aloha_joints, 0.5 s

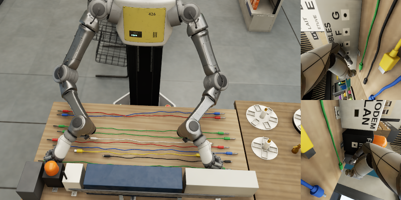R joints 38 34 -45 73 -14 -78 25, 750 -425 44, 1 -83 -56, 100 2 0, 11, tips 15 31 135, 17 70 135, 7 47 80, -11 43 72. L joints 38 32 -45 74 -15 -78 23, 753 391 45, 5 83 -56, -100 6 0, 11, tips 15 -31 134, 16 -70 136, 7 -47 80, -10 -43 71. Torso joints 752. Base. Camera 1385 49 1246, -65 0 -76, -3 100 3
[0.660, 0.551, -0.792, 1.289, -0.265, -1.368, 0.410, 0.11, 0.015, -0.031, 0.134, 0.016, -0.070, 0.136, 0.007, -0.047, 0.080, -0.010, -0.043, 0.071, 0.655, 0.589, -0.782, 1.266, -0.247, -1.354, 0.430, 0.10, 0.015, 0.031, 0.135, 0.017, 0.070, 0.135, 0.007, 0.047, 0.080, -0.011, 0.043, 0.072, 0.752, 0.000, 0.000, 0.000]

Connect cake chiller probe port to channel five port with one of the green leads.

[0.662, 0.538, -0.792, 1.251, -0.280, -1.364, 0.437, 0.10, 0.015, -0.031, 0.134, 0.016, -0.070, 0.136, 0.006, -0.047, 0.080, -0.010, -0.043, 0.071, 0.653, 0.580, -0.784, 1.248, -0.254, -1.350, 0.442, 0.10, 0.015, 0.032, 0.135, 0.016, 0.070, 0.135, 0.007, 0.047, 0.080, -0.010, 0.043, 0.072, 0.752, 0.000, 0.000, 0.001]
